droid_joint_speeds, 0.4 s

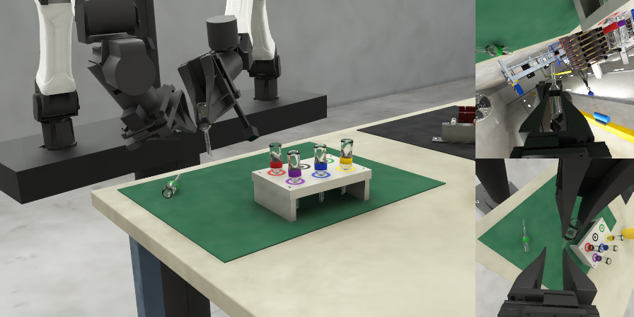R joints -10 27 89 64 56 45, 429 -241 120, 9 55 -83, 80 46 39, 32. L joints 53 36 103 -40 84 -22, 430 -194 126, 51 -85 -15, 83 44 35, 19. Camera 1193 -773 359, -73 62 -30, 66 75 -5

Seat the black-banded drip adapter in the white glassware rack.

[0.26, -0.44, 0.52, -0.44, 0.62, 0.26, 0.58, -0.24, -0.08, -0.45, 0.94, 0.05, 0.33, 0.80]
